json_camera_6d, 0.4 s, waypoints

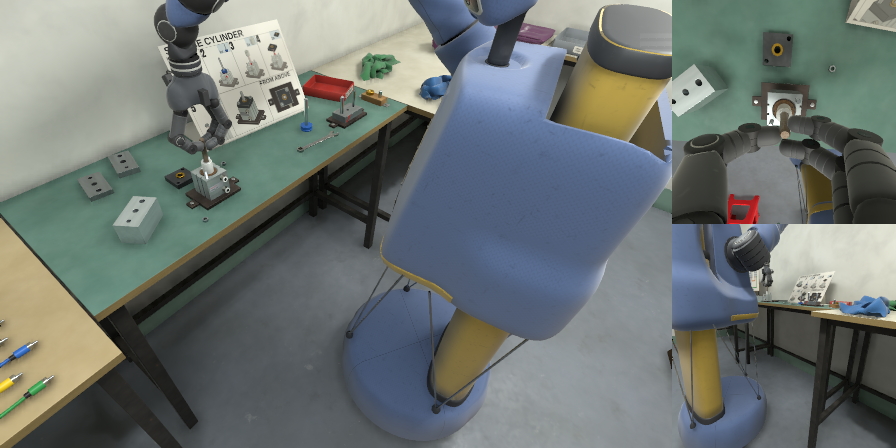R -311 -181 862, -5 72 69, 62 -52 59, 0, tips 0 -14 158, 15 13 161, -15 5 157. Base. Camera 1420, 4 -72 -69
{"arm": {"position": [-0.311, -0.181, 0.862], "rotation": [-0.786, -0.456, 0.417, 0.616, -0.523, 0.589], "gripper": 0.000, "thumb": [0.000, -0.014, 0.158], "index": [0.015, 0.013, 0.161], "middle": [-0.015, 0.005, 0.157]}, "base": [0.000, 0.000, 0.000]}

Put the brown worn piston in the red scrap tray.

{"arm": {"position": [-0.291, -0.255, 0.853], "rotation": [-0.786, -0.455, 0.418, 0.616, -0.523, 0.589], "gripper": 0.000, "thumb": [0.000, -0.007, 0.155], "index": [0.015, 0.003, 0.156], "middle": [-0.015, 0.003, 0.157]}, "base": [0.000, 0.000, 0.000]}
